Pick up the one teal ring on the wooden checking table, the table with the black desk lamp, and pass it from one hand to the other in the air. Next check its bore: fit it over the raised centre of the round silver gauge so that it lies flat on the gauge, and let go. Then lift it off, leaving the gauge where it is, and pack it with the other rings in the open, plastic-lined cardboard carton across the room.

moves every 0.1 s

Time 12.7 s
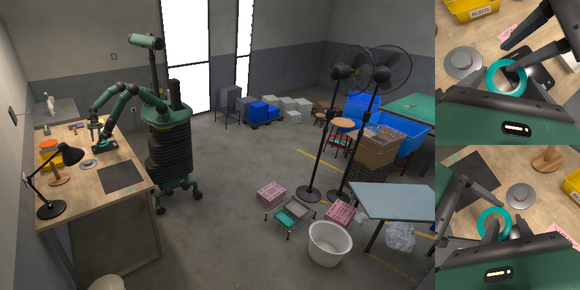C532 R243760691513581443403500477042e285669780 L252767691444582513520499598104e337653709

R492473540500499500500 L497500495500497500500
R492479547500501500500 L493503487499494501500
R496486551500504500500 L488506478499490500500
R505491549500509500500 L484508469499486500500
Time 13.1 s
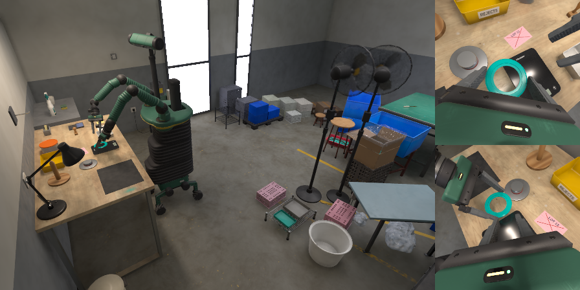C532 R240751709511581442402499480042e286657791 L249769686443582508512499599104e335656708

R515496543501514499500 L482509464499483500500
R524500535501517499500 L481510461499482501500
R527502528501519500500 L481510461499482501500
R528503523501519500500 L481511462499483501500
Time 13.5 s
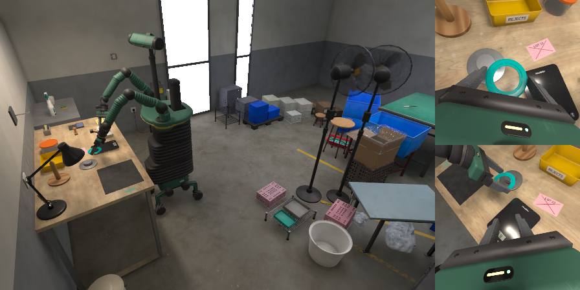C532 R247751725497580441400499504042e296644802 L241774670443582494487499599104e326664708

R529504521501519499500 L482512464499485501500
R528504521501519499500 L484514469498488501500
R526504520501518500500 L488514476498492500500
R526504520501517500500e524491505 L491513481499494500500
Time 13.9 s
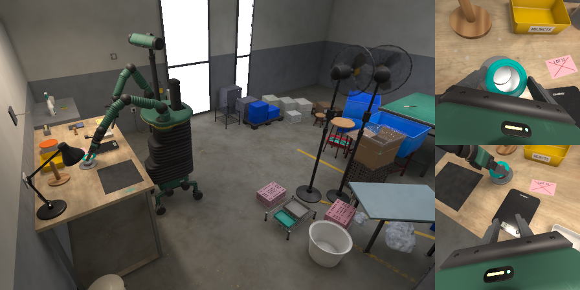C532 R259752733481581444405500531042e305637809 L234780657445582484471500596104e318676709

R526505520502516500500e530493497 L493510486
R523505517501515500500 L496507491499498501500
R517503512501511500500 L499503496
R511501508501507500500
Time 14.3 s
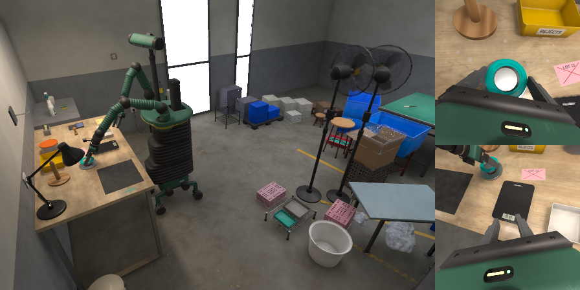C532 R268754740471582450413499550042e318635808 L232784652445582481468500595104e316682708

R505500505500504500500
hold
R500499501
hold
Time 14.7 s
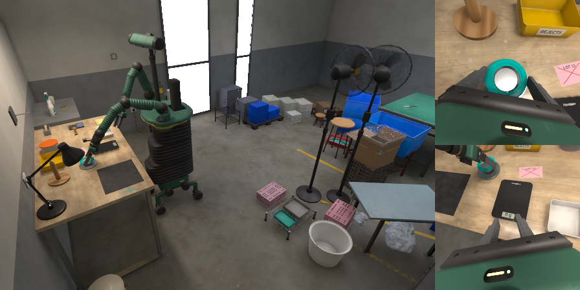C532 R269755741469582451415499553042e320634807 L232784652445582481468500595104e316682708

hold
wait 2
L501501501
L501504501
L501506501
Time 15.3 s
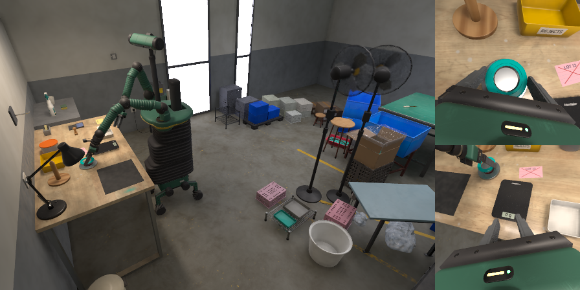C532 R269755741469582451415499553042e320634807 L232785652445582481468500595104e316683707

L501505501
L501502501
hold
hold
L500498501
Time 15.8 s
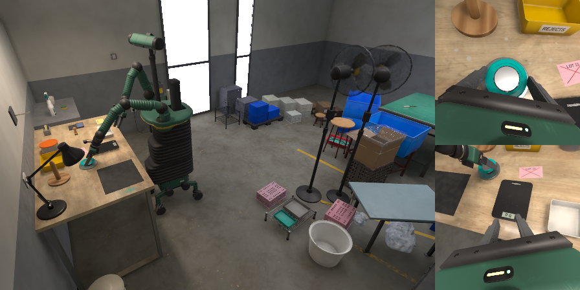C532 R269755740469582451415499553042e320634807 L232787652445582481468500595104e316684707

hold
hold
hold
hold
L501500501
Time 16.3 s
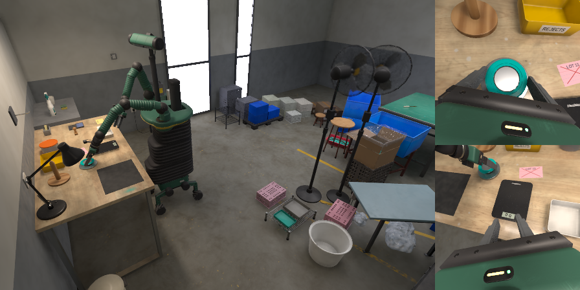C532 R269755740469582451415499553042e320634807 L232787652445582481468500595104e316684707

L501502501
L501503501
L501504501
L501504501
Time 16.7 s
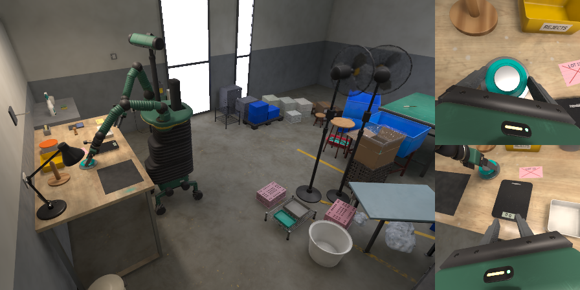C532 R269755741469582451415499553042e320634807 L232790652445582481468500595104e315685706

L501503501
L501503501
L501502501
hold
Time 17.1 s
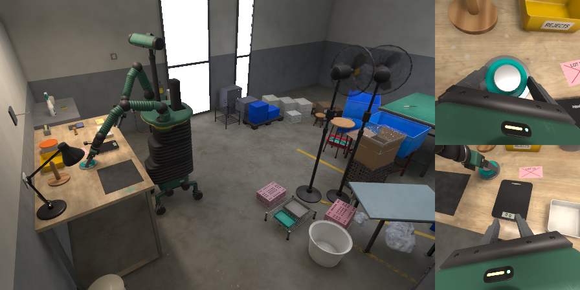C532 R269755741469582451415499553042e320634807 L232791652445582481468500595104e315686706

hold
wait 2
L501500501500500500510
hold
hold
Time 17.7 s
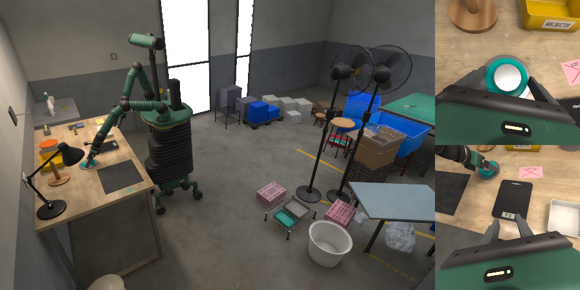C532 R269755740469582451415499553042e320635807 L232792652446582481468500595110e315687706

hold
L501497502
L503494502
L506491503
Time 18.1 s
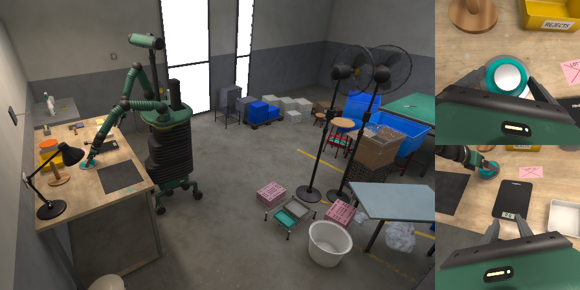C532 R269755740469582451415499553042e320634807 L233791652446582481468500595110e316686706

L510487504
L512485505
L510486504
L508489504
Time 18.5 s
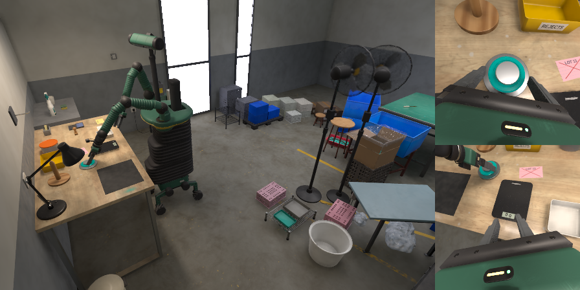C532 R269755740469582451415499553042e320634807 L236786653445581481467500595110e319679705

hold
hold
hold
hold
hold
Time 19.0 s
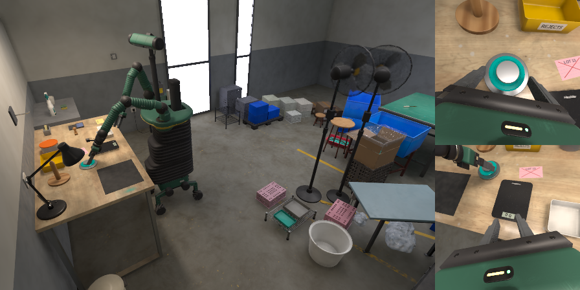C532 R269755740469582451415499553042e320634807 L237785654445582481467500595110e319678705

L500504501
L497510500
L494513499
L491511498
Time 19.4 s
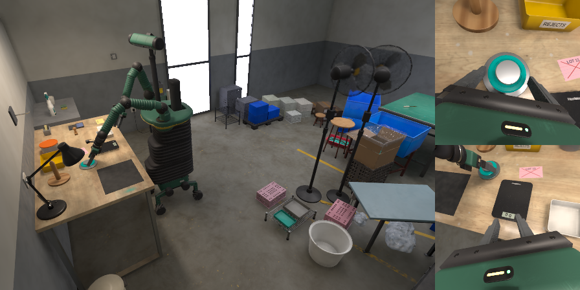C532 R269755740469582451415499553042e320634807 L236789653446582481468500595110e318681705

L490507498
L491502498
L495499499
hold
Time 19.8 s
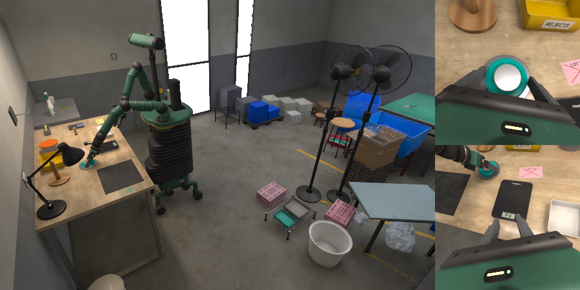C532 R269755740469582451415499553042e320634807 L232791652446582482468500595110e315687706

hold
hold
hold
L501498501500500500460
L501498501500500500460
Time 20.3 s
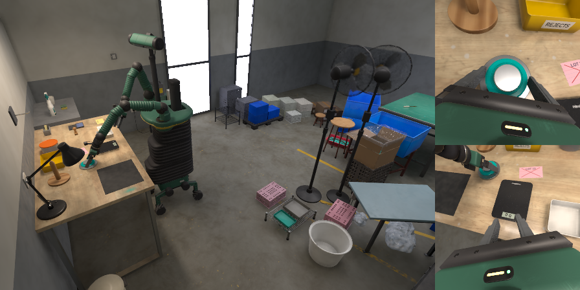C532 R269755740469582451415499553042e320634807 L232791652446582481468500595105e315687706

L500498501500500500460
L500498501500500500490
L501498501500500500490
L501498501500500500490
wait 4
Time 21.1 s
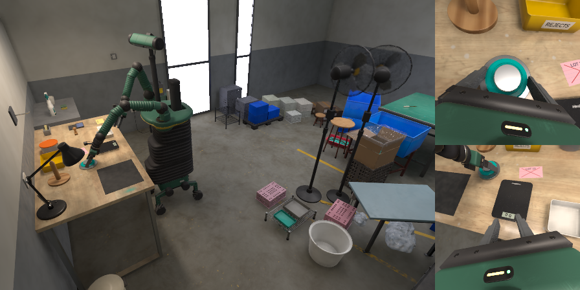C532 R269755740469582451415499553042e320634807 L232791652446582482468500595104e315687706

L501496501
L501493501
L501491501
L501490501
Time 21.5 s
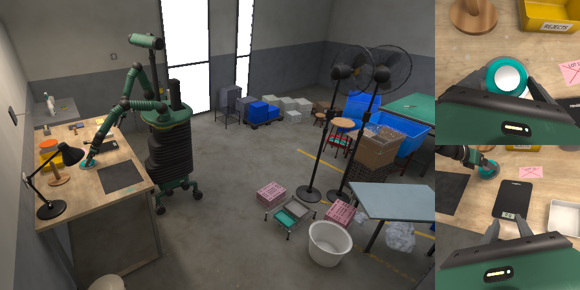C532 R269755740469582451415499553042e320634807 L232789652446582482468499595104e315685706

L501488501
L501487502
L501487502
L500487501
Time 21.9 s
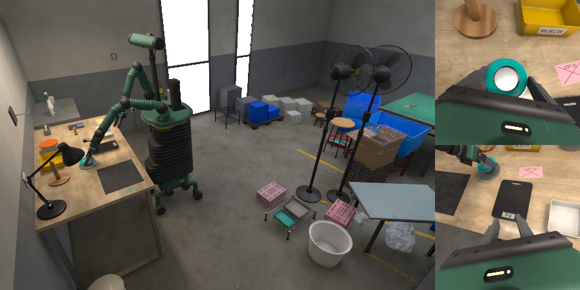C532 R269755740469582451415499553042e320634807 L232784652446582482468500595104e316682708

hold
L501496501
L501498501
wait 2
L504492503499499500500
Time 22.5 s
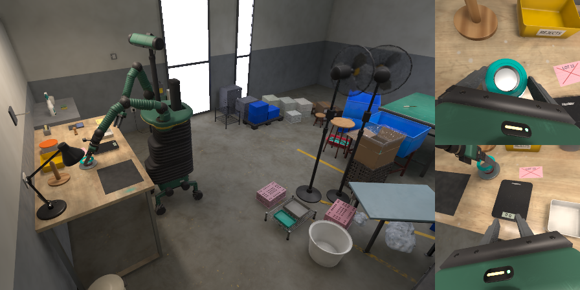C532 R269755740469582451415499553042e320634807 L232783652446582482468500595104e316681708

L508484505
L515472509500498500500
L522464514501497500500
L531463519500496500500
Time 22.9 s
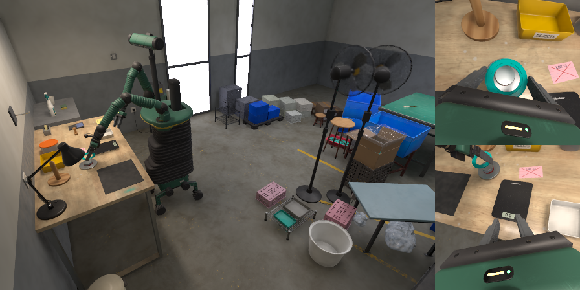C532 R268755740469582451415499553042e320634807 L238774655446581479465500593104e320669711

L539468523500495499500
L544476526501495499500
L546484526501495499500
L546490526501495499500
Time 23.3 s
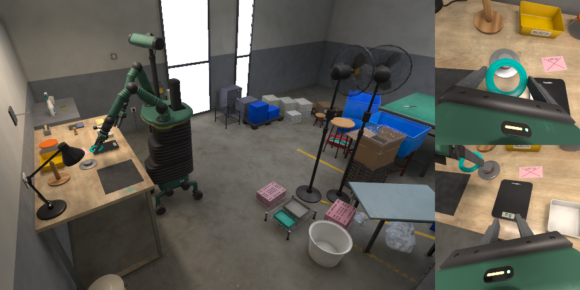C532 R269755741469582451415499553042e320635807 L254763665447581475458500591104e335652715

L545493525501495499500
L546493526501496500500
L548492527500496500500
L546491527500496500500
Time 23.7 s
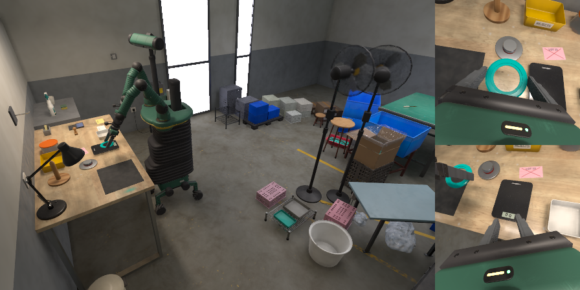C532 R269755740469582451415499553042e320635807 L273760675450581472451501587104e356644708

L543492527500496500500
L534494522501496500500
L524496515501497499500
L513498508
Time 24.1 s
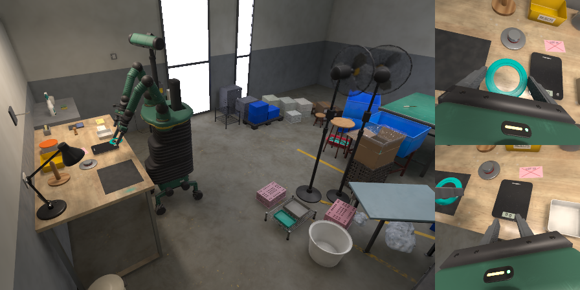C532 R269755741469582451415499553042e319635807 L287757684451581469447500585104e366638714

L505499504
hold
hold
hold
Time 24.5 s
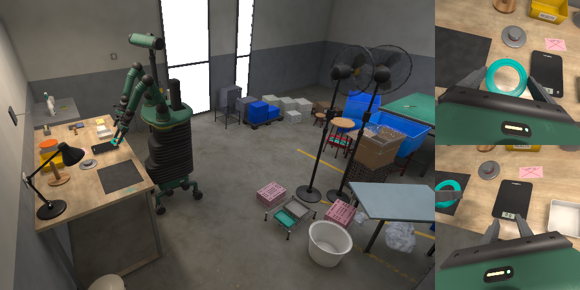C532 R269755740469582451415499553042e320635807 L289757685452582469447500585104e366638715

B499500500
B494501503
B486502508
R503498502500500500500 B477502512
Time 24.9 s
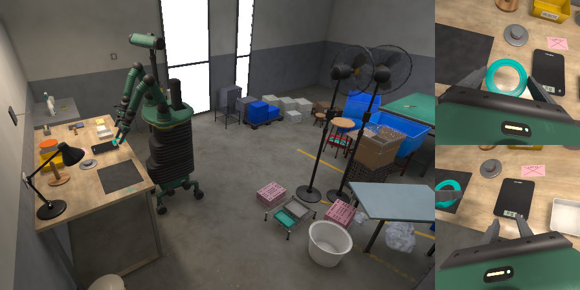C532 R273755740470582451414500551042e322635808 L294758685453582469445500584104e370638716

R505497502 B468503516
B460504521
B453505525
B447505528
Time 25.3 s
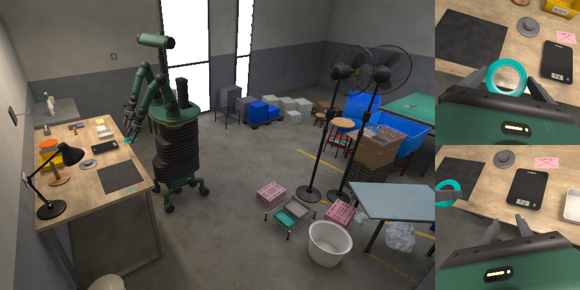C532 R294755742474582449411500545042e337634813 L319757688455582465440500580104e391637724

B442506531
B438506533
B434506534
B432506535
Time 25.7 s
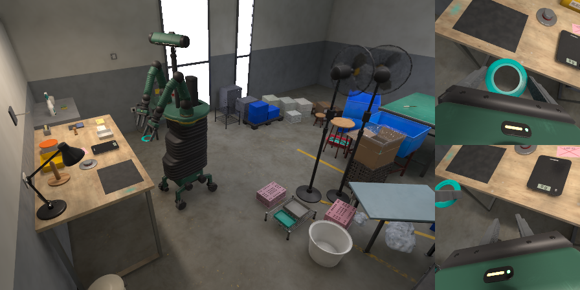C532 R326755747479582447407499536042e360635821 L356757696458582461432500573104e422638739

B432506536
B432506536
B434506535
B437505533
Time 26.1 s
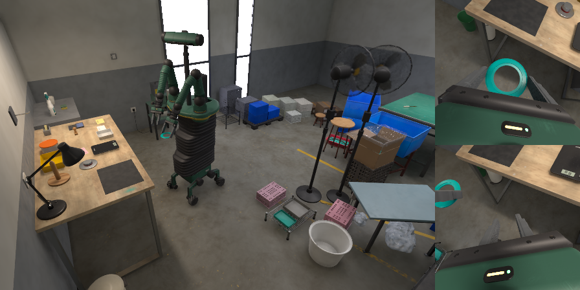C532 R354755755484582445404499527042e384635834 L389757707462582457425500566104e455638758

B441505531
B447505528
B453505525
L498499500 B460504521
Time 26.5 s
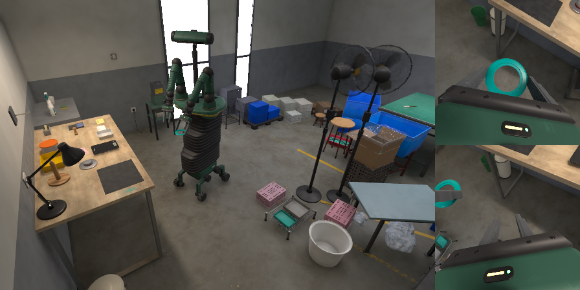C532 R382755766489582443402499517042e402635845 L421757722466582453419500559104e480638776

B468503517
B476503513
B484502508
B493501504
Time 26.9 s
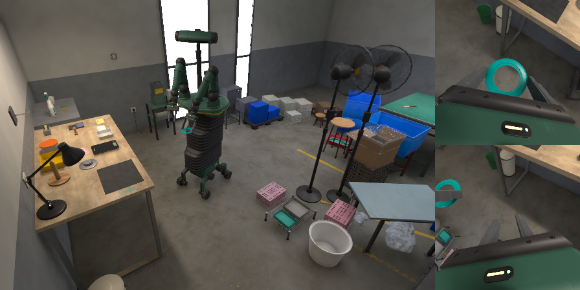C532 R392754771491582443401499514042e410635852 L433757728468582452417500556104e490638786

B495502504
B489507508
B479512514
L506496503499500501500 B470517521
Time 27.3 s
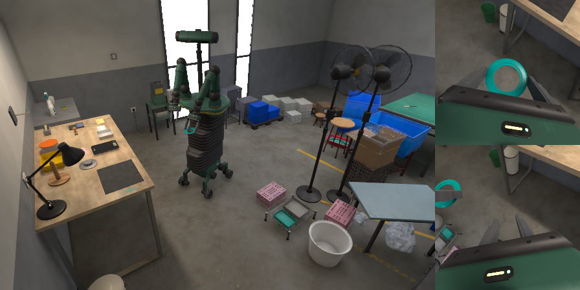C532 R399755771494582443401500511042e416635853 L442758729471582452415501553104e498638790

B462522527
L507498502 B455525531
B449527535
B445529538
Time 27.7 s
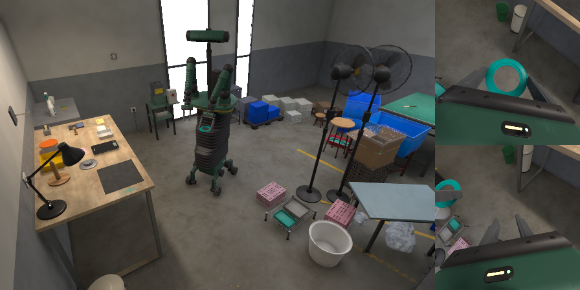C532 R432755776499582443400500501042e437634859 L478757739475582448410500544104e525638803

B443531540
B442531540
B443530540
B445529538
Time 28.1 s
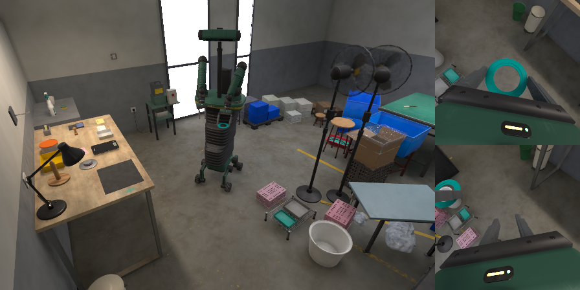C532 R464755785505582443401499490042e463635869 L514757754480582446406500534104e557638825

B449527535
B455525532
B462521527
B470517521
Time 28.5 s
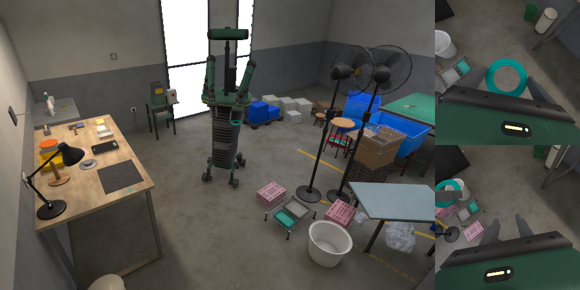C532 R494754798511582443402499479042e482635880 L547757771486582444403500524104e580638845

B478512515
B487507509
B495504504
B496507505
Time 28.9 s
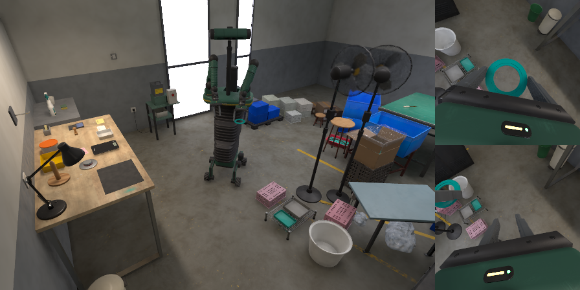C532 R501754801513582444403499477042e489635884 L554757776487582443402500522104e587638852

B490514511
L503498501 B483523517
B476531523
B471537528
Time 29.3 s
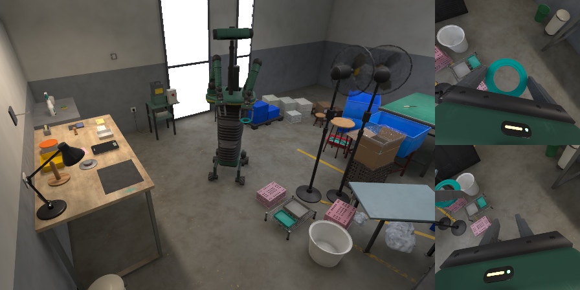C532 R519755805517582445404500471042e501635886 L574757783492582443401501516104e601638860

B466542533
B462546537
B460549539
B459550540
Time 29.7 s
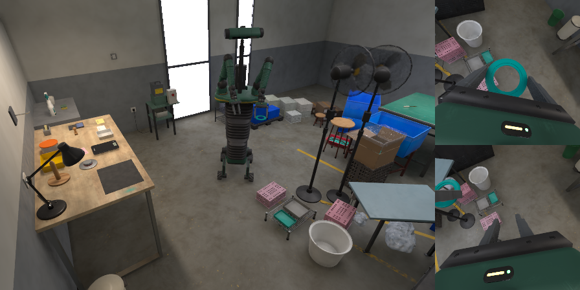C532 R557755815522582447408499460042e527635894 L614757800498582443400500504104e630638879

B458550540
B459549539
B462547536
B466543533
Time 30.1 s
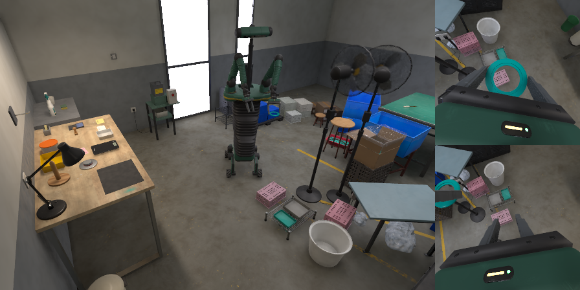C532 R593755832528582450413499450042e554635906 L651757823504582442400500493104e658638903

B470537529
B475531524
B482524519
B488515512
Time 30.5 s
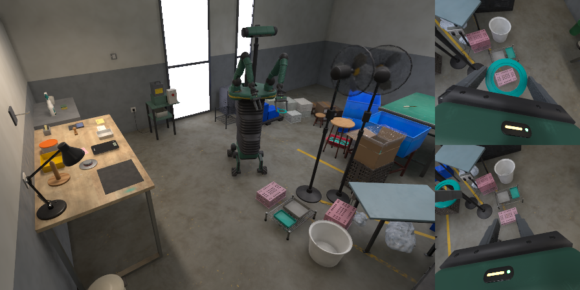C532 R611755842531582452417499445042e570635915 L670757837508582443401500487104e674638920

B494507506
B498506504
B498512506
B495522510
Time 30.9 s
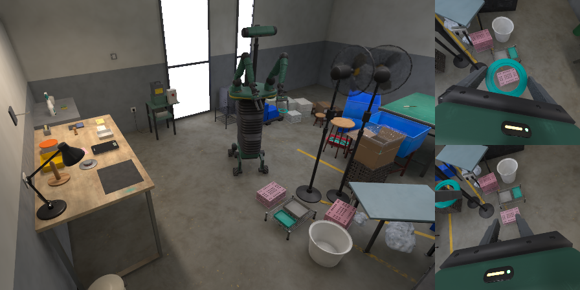C532 R616755844533582453418500443042e575635917 L675757840510582443401502484104e678638924

B493533516
B491543521
B489550524
B487556527
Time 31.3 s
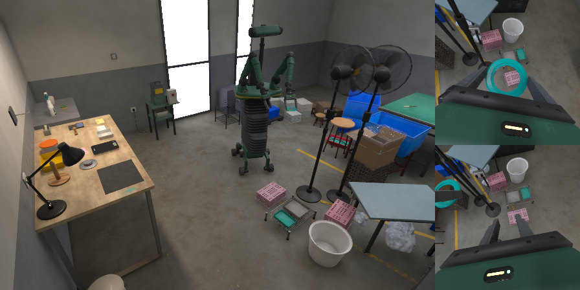C532 R644755853536582455422500437042e595635922 L704757853513582444403501478104e698638935

B485560530
B484562532
B484563532
B485563531
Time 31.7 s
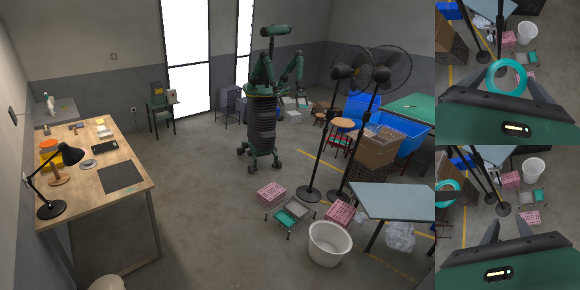C532 R681755868540582459429499430042e624635931 L740757874519582445405500468104e726638954

B485561531
B486557529
B488551526
B490544522
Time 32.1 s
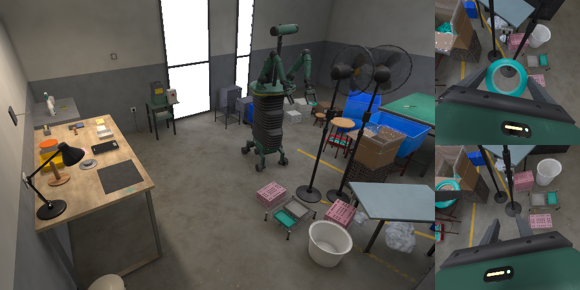C532 R712755884543582462435499424042e651635943 L771757895523582447408500460104e750638974

B492536518
B494526513
B496515508
B499507503
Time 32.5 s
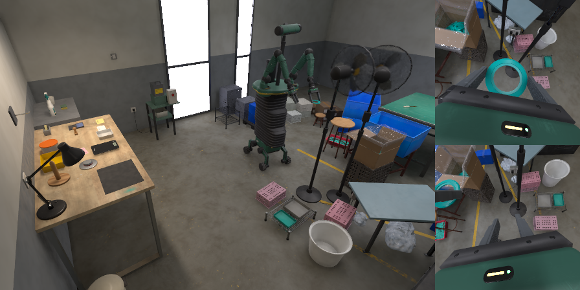C532 R724755891544582463437499422042e662634948 L782757905525582448410500457104e760637984

B502507502
B506515504
B510526506
B513537509
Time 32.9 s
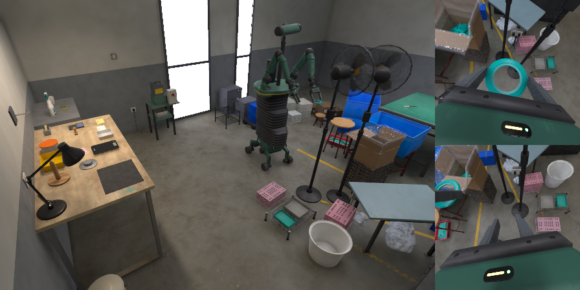C532 R731755891546581465439500421042e670635949 L789756905527582449410502456104e767638986

B516545511
B518552513
B520556515
B521559515
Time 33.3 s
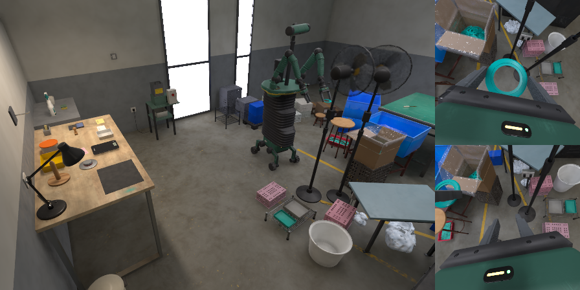C532 R763755896547582466442499418042e696635951 L820757913528582450412500452104e792638992

B522560516
B522560516
B521558515
B519554514
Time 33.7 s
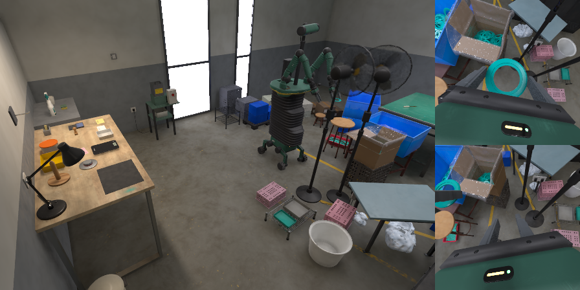C532 R796755902548582469446499416042e726635953 L852757921530582451415500448104e819638999

B517548512
B514540510
B511531508
B508521506
